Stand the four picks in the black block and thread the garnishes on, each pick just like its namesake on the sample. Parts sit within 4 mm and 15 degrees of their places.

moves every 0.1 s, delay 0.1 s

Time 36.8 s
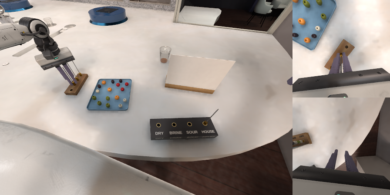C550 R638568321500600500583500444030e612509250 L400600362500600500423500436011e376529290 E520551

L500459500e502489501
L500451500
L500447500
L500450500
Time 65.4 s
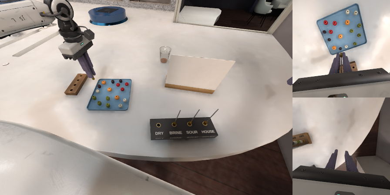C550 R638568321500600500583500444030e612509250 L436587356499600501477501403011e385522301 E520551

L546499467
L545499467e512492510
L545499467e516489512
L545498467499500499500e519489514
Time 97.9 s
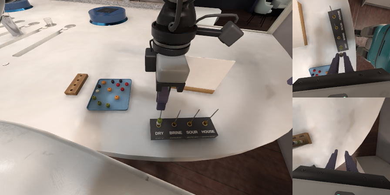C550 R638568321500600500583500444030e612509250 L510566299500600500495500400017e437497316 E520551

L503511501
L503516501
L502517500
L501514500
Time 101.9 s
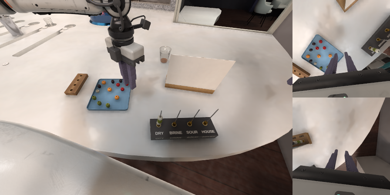C550 R638568321500600500583500444030e612509250 L480579336500600499578499437029e407508313 E520551

L473512531501481501500
L473512531500481500500
L473511531500481500500
L473511531501481501500
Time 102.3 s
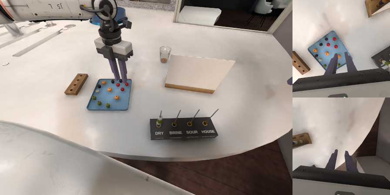C550 R638568321500600500583500444030e612509250 L468585349501600499593499462029e403512312 E520551

L473513531501481501500e497505500
L474513531501481500500e498504500
L476514528501482500500
L479515524500484500500
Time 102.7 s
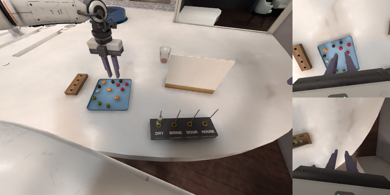C550 R638568321500600500583500444030e612509250 L457590363500600499600500490029e402515313 E520551

L486514516500489500500
L494511508501494501500
L498506503501497501500
hold
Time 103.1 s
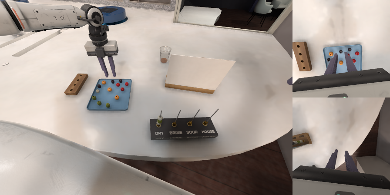C550 R638568321500600500583500444030e612509250 L452596369500600499600500505029e403517314 E520551

hold
hold
hold
L500506500
L500513501501500500500
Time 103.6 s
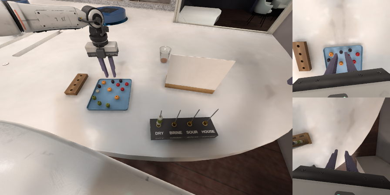C550 R638568321500600500583500444030e612509250 L451596369500600500600500506029e402517314 E520551

L499520501
L500523500
L500520500
L500513500
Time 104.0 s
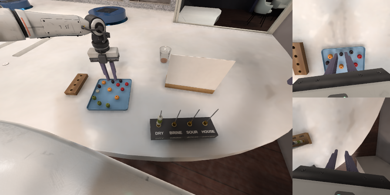C550 R638568321500600500583500444030e612509250 L451605369500600500600500506029e403520315 E520551

L500507500
hold
L500500500
hold
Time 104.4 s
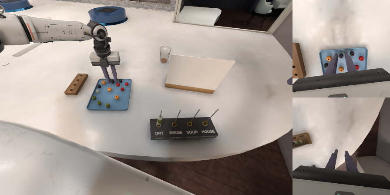C550 R638568321500600500583500444030e612509250 L451607369500600500600500506029e403521315 E520551

L500500500500500499483
hold
hold
hold
hold
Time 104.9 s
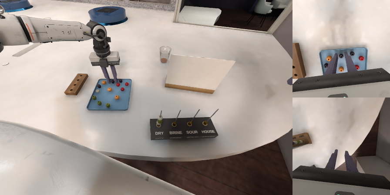C550 R638568321500600500583500444030e612509250 L451607369501600500600499505021e402521315 E520551

hold
hold
L500500500500500500494
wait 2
L500493500
L501485500500501500500
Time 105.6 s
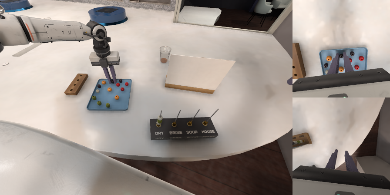C550 R638568321500600500583500444030e612509250 L451607369500600500600500506017e402521314 E520551

L503476497500503500500
L506470492500505501500
L516469481500508501500e499483495
L526472469499511500500
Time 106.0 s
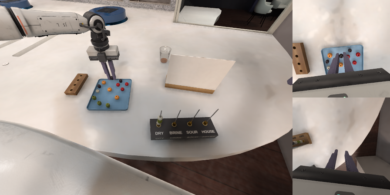C550 R638568321500600500583500444030e612509250 L454596367500600501600500500017e401516313 E520551

L532477463499513500500
L534481460499513500500
L535483459499513500500
L535483459499513500500
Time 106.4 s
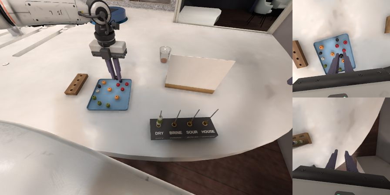C550 R638568321500600500583500444030e612509250 L467586350500600501598500481017e403511312 E520551

L535482460499513500500e516484503
L535483460499513500500e519483503
L536483459499513500500e522484504
L535483459499513500500e524485504
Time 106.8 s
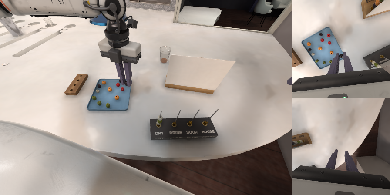C550 R638568321500600500583500444030e612509250 L482579332499600501592501462017e412504314 E520551

L535482460499513499500e527484503
L535483460499513499500
L535484460499513500500
L534485461499513500500
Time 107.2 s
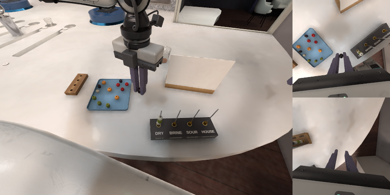C550 R638568321500600500583500444030e612509250 L497571314499600500583501444017e425497315 E520551

L531488465499511499500
L525491471499509499500
L517495480500506500500
L510497488500503500500
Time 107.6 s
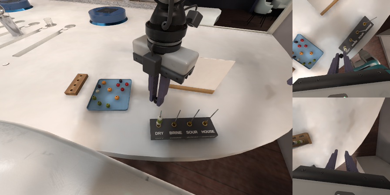C550 R638568321500600500583500444030e612509250 L509567300499600500573501432017e437493314 E520551

L505499494
hold
hold
hold
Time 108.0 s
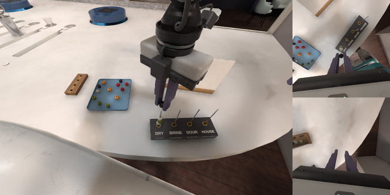C550 R638568321500600500583500444030e612509250 L511566298499600500572500431017e439492314 E520551

hold
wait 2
L501506502
L502512503
L502516502e502504502
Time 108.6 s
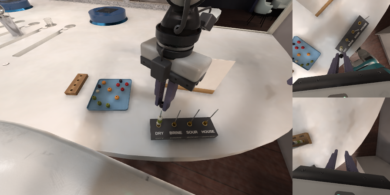C550 R638568321500600500583500444030e612509250 L512569299499600500572500431017e439494314 E520551

L501517501500501499500e502504502
L501515501
L500514500
L500518500
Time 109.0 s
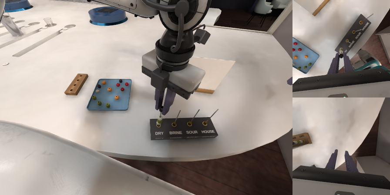C550 R638568321500600500583500444030e612509250 L512576299500600500572500430017e440496316 E520551

L500521500
L500517500
L500511500
L500506500
